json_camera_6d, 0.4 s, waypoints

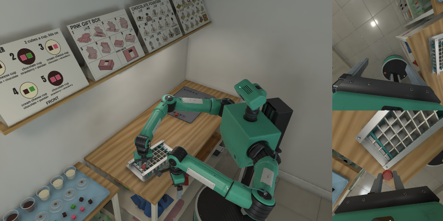R -140 347 1553, -2 80 59, 97 -13 21, 30. L 45 370 1209, -2 81 59, -25 -58 78, 110. Base. Camera 1329, 2 -81 -59
{"right": {"position": [-0.140, 0.347, 1.553], "rotation": [-0.243, -0.580, 0.777, 0.970, -0.131, 0.205], "gripper": 0.030}, "left": {"position": [0.045, 0.370, 1.209], "rotation": [-0.968, 0.132, -0.211, -0.248, -0.576, 0.779], "gripper": 0.110}, "base": [0.000, 0.000, 0.000]}

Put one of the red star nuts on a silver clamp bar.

{"right": {"position": [-0.142, 0.349, 1.550], "rotation": [-0.739, -0.412, 0.532, 0.673, -0.424, 0.606], "gripper": 0.001}, "left": {"position": [0.045, 0.370, 1.209], "rotation": [-0.968, 0.132, -0.211, -0.248, -0.576, 0.778], "gripper": 0.110}, "base": [0.000, 0.000, 0.000]}
